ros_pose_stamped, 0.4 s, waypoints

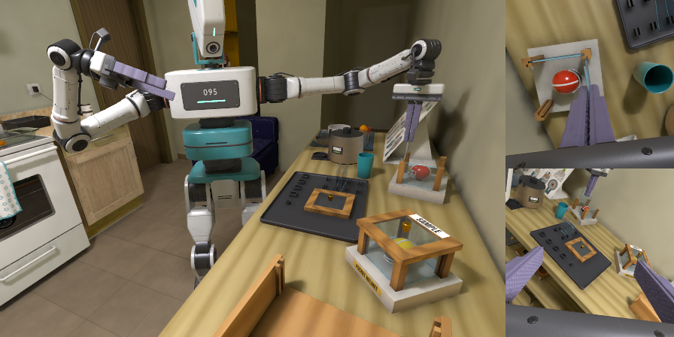R 372 -87 371, 0 92 -39, 94 14 33, 128. L 299 644 172, 6 -4 -100, -60 -80 0, 2. Base. Camera 1119 136 446, -92 0 -39, 2 100 -6
right_pose: {position: {x: 0.3722, y: -0.0868, z: 0.3714}, orientation: {x: -0.475, y: -0.686, z: -0.453, w: 0.312}}
right_gripper: {position: 0.1280}
left_pose: {position: {x: 0.2991, y: 0.6441, z: 0.1723}, orientation: {x: 0.948, y: -0.317, z: 0.034, w: 0.011}}
left_gripper: {position: 0.0020}
base: {forward: 0.0000, left: 0.0000, turn_left: 0.000}

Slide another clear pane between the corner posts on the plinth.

right_pose: {position: {x: 0.3722, y: -0.0867, z: 0.3713}, orientation: {x: -0.475, y: -0.686, z: -0.453, w: 0.312}}
left_pose: {position: {x: 0.2990, y: 0.6441, z: 0.1454}, orientation: {x: 0.948, y: -0.317, z: 0.033, w: 0.011}}
left_gripper: {position: 0.0000}
base: {forward: -0.0003, left: 0.0000, turn_left: 0.000}
